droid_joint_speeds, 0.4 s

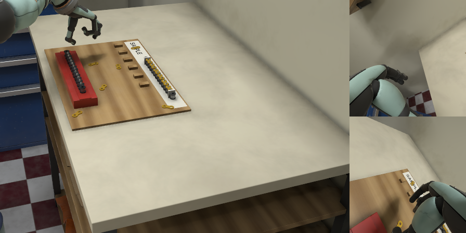R joints 22 79 -21 124 70 -80 78, 454 -350 894, -2 -2 -100, 100 -9 -2, 34, tips 13 7 96, 13 69 93, 6 37 62. L joints 131 36 -82 95 120 -102 119, 465 -56 1175, 0 0 -100, -100 0 0, 81, tips 13 10 103, 18 -89 104, 3 -90 105. Torso joints 227. Camera -212 -1378 1426, 59 60 -54, 73 -69 4

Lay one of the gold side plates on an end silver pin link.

[0.74, -0.53, -0.16, -1.51, 1.32, 0.29, -3.08, 0.81, 0.003, 0.026, -0.001, 0.003, -0.018, 0.001, 0.000, 0.000, 0.000, 0.01, 0.00, 0.00, 0.00, 0.01, 0.00, 0.00, 0.00, 0.000, 0.000, 0.000, 0.000, 0.000, 0.000, 0.000, 0.000, 0.000, -0.002]
